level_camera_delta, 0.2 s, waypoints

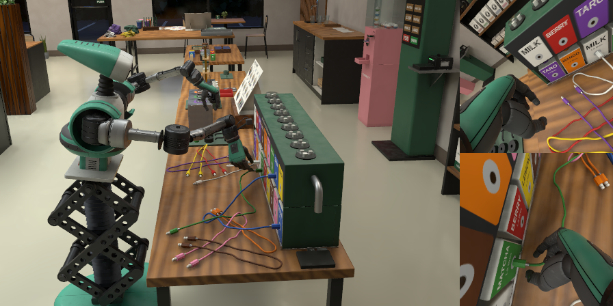R 80 788 1910, 52 75 41, -7 52 -85, 14, tips 15 26 124, 15 68 126, 7 43 72, -10 41 64, -21 39 59. L -99 614 2215, 0 100 -1, -98 0 -22, 13, tips 15 -27 124, 15 -67 126, 6 -43 74, -10 -41 66, -22 -40 59. Base. Camera 875, -1 36 93, 100 2 0

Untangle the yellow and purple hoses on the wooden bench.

R478476499500500500499t500500500i500499500m500500501r500500501l500501500 L500499500500500500501t500500500i500500500m500500500r500500500l500500500 B500500500
